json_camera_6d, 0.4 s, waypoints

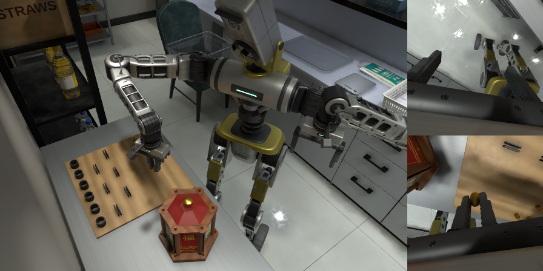R -177 114 1073, -3 72 69, -89 -33 30, 17. L 331 61 902, -3 72 69, -88 -35 33, 110. Base. Camera 1010, 3 -72 -69
{"right": {"position": [-0.177, 0.114, 1.073], "rotation": [-0.446, 0.609, -0.656, -0.895, -0.328, 0.304], "gripper": 0.017}, "left": {"position": [0.331, 0.061, 0.902], "rotation": [-0.479, 0.595, -0.645, -0.877, -0.348, 0.331], "gripper": 0.110}, "base": [0.000, 0.000, 0.000]}

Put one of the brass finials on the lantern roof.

{"right": {"position": [-0.126, 0.164, 0.944], "rotation": [-0.445, 0.606, -0.660, -0.895, -0.325, 0.306], "gripper": 0.000}, "left": {"position": [0.331, 0.061, 0.902], "rotation": [-0.479, 0.595, -0.645, -0.877, -0.348, 0.330], "gripper": 0.110}, "base": [0.000, 0.000, 0.000]}
